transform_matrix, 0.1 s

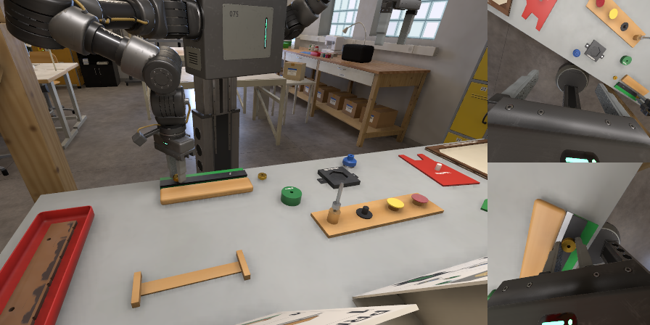R 349 -391 40, 0 0 -100, -96 -29 0, 26. L 545 185 385, 0 0 -100, 0 -100 0, 110. Camera 930 -590 414, -70 52 -49, 58 81 3
right matrix: 0.289 -0.957 -0.001 0.349 -0.957 -0.289 -0.003 -0.391 0.002 0.002 -1.000 0.040; gripper: 0.026
left matrix: 1.000 0.000 0.000 0.545 0.000 -1.000 0.000 0.185 0.000 0.000 -1.000 0.385; gripper: 0.110

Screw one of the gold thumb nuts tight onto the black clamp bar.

right matrix: 0.271 -0.963 -0.001 0.349 -0.963 -0.271 -0.003 -0.391 0.002 0.002 -1.000 0.040; gripper: 0.000
left matrix: 1.000 0.002 -0.001 0.546 0.002 -1.000 0.000 0.185 -0.001 0.000 -1.000 0.385
